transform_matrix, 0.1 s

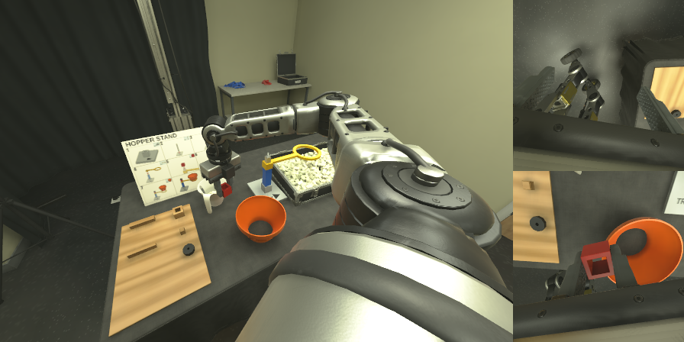R 422 -330 224, 1 0 -100, -14 -99 0, 31. L 303 274 306, 0 0 -100, 75 -66 0, 110. Base. Camera 92 -69 616, 48 -63 -61, -80 -61 0
right matrix: 0.990 -0.138 0.012 0.422 -0.138 -0.990 0.001 -0.330 0.012 -0.002 -1.000 0.224; gripper: 0.031
left matrix: 0.656 0.755 0.001 0.303 0.755 -0.656 0.000 0.274 0.001 0.001 -1.000 0.306; gripper: 0.110
base: 0.000 0.000 0.000

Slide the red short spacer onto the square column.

right matrix: 0.978 -0.207 0.005 0.426 -0.207 -0.978 -0.005 -0.387 0.006 0.004 -1.000 0.245; gripper: 0.021
left matrix: 0.656 0.755 0.001 0.303 0.755 -0.656 0.001 0.274 0.001 0.000 -1.000 0.306
